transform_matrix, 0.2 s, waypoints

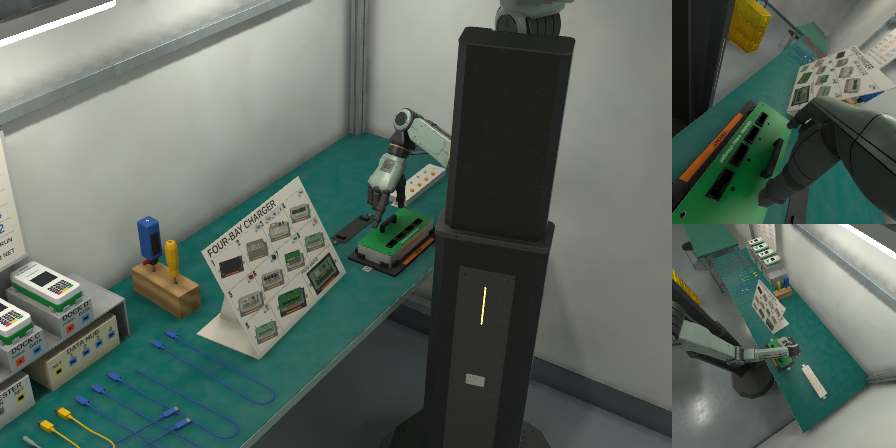R 236 338 100, 0 0 -100, -95 31 0, 80, tips 19 -11 148, 19 124 149, 8 53 89, -13 48 80. Base. Camera -1892 -173 1428, 81 25 -53, 30 -95 0
matrix: -0.313 -0.950 0.004 0.236 -0.950 0.313 0.001 0.338 -0.002 -0.003 -1.000 0.100; gripper: 0.080; thumb: 0.019 -0.011 0.148; index: 0.019 0.124 0.149; middle: 0.008 0.053 0.089; ring: -0.013 0.048 0.080
base: 0.000 0.000 0.000

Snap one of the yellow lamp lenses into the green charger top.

gripper: 0.083; thumb: 0.019 -0.013 0.147; index: 0.019 0.125 0.148; ring: -0.013 0.048 0.079
